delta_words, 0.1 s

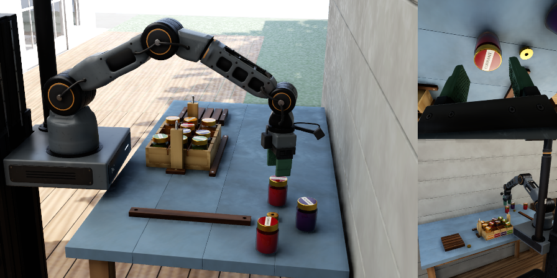R 189 581 1386, -1 100 1, 20 1 -98, 63. Base. Camera 1492, 0 34 94, 100 -1 0

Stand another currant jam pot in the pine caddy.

R down 1 tipaway 0 B500500500
